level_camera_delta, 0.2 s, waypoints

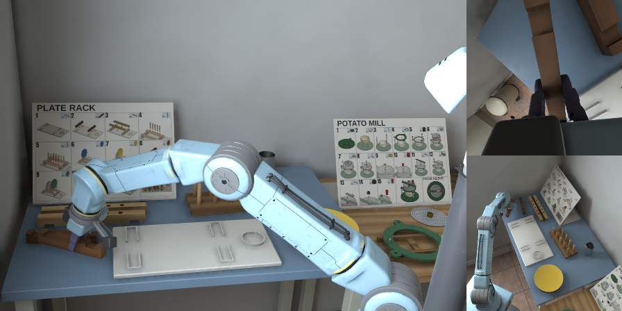R -331 714 1045, -32 94 9, 35 4 93, 23. Camera 1638, 3 40 92, 100 -6 0

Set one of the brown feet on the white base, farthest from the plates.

R517498512500517500477
